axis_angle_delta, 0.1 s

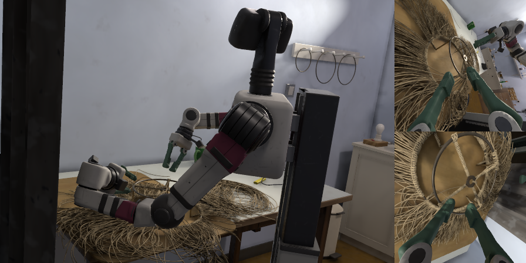R 338 -336 918, 23 44 -86, 57 66 49, 24. L 419 -64 923, -23 -90 -36, -32 -28 90, 28. Camera 79 1144 1355, 11 -97 -19, -99 -13 11

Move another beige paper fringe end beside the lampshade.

right position: 2.0 2.3 0.3; rotation: -0.61 -0.60 0.51 8.7
left position: 0.0 0.0 0.0
